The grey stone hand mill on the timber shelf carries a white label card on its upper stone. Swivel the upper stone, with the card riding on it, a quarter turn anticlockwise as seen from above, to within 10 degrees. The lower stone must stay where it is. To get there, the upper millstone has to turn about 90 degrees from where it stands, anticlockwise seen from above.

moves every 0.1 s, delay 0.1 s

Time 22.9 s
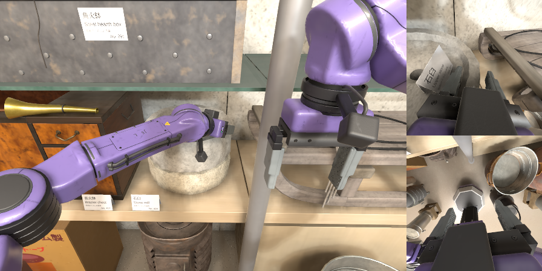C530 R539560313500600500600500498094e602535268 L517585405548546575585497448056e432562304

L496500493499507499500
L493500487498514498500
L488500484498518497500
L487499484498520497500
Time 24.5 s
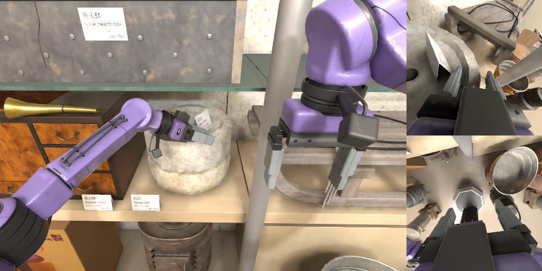C531 R539560313500600500600500498094e602535268 L504586392584547528538487408056e419578304

L500501500499500500460
L500501500500500500460
L502500498500501500490
L502503497500501500490
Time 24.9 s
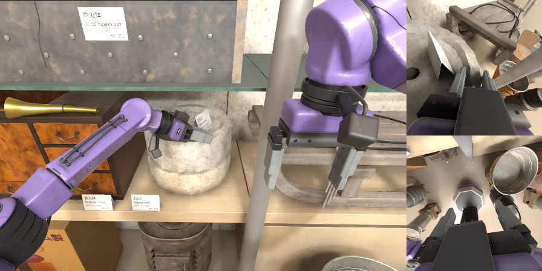C531 R539560313500600500600500498094e603535268 L504586392584547528538486409039e419578304

L503507496500501500490e499509500
L505509496500500500500e498508500
L508510497500498500500
L510511499500495500500
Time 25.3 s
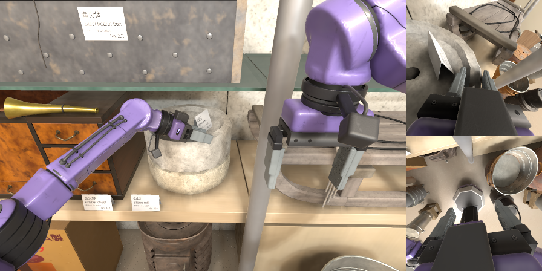C531 R539560313500600500600500498094e603535268 L503586392584547529539486409039e419579304

L513511501499493500500
L516511503498491501500
L519511505498490501500
L523511507499489500500
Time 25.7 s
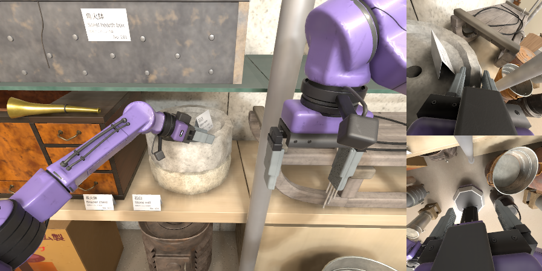C530 R539560313500600500600500498094e604536269 L505586394582546534545487411040e419579304

L524511509499487500500
L525511511499487499500
L525511513499488499500
L526511515500487499500
